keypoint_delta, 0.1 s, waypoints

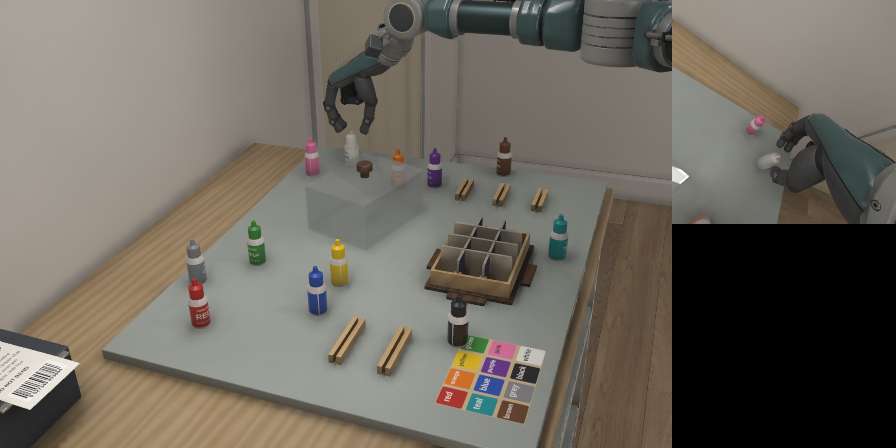R 4 504 1262, -1 100 0, -88 0 47, 30, tips 15 24 124, 23 68 126, 6 69 125, -10 40 66, -21 39 60. Base. Camera 596, -2 48 87, 100 5 0

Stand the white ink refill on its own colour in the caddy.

R501509500489501506510501495t500505500i500495500m500497500r500500500l500500500 B500500500
